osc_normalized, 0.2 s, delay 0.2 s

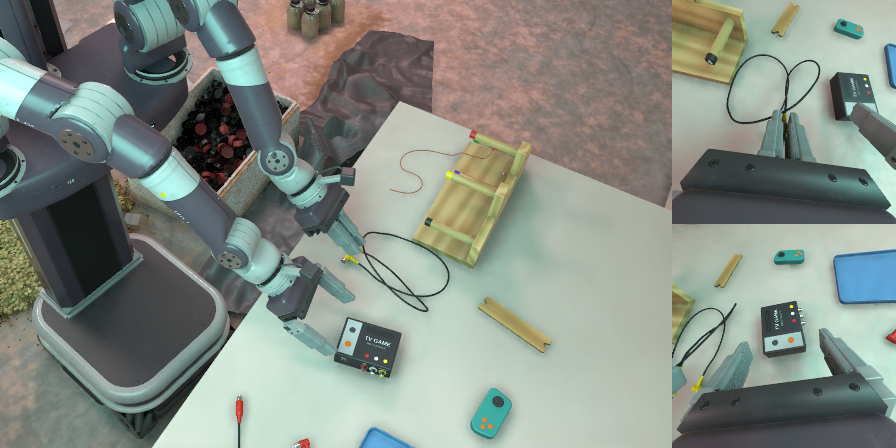R 642 37 79, 70 29 -65, 38 -92 0, 94. L 564 181 79, 68 17 -71, 25 -97 1, 10. Camera 973 -452 1125, -35 49 -80, 77 64 6

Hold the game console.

[0.068, 0.050, -0.095, 0.000, 0.000, 0.000, -1.00, 0.000, 0.000, 0.000, 0.000, 0.000, 0.000, 0.99]
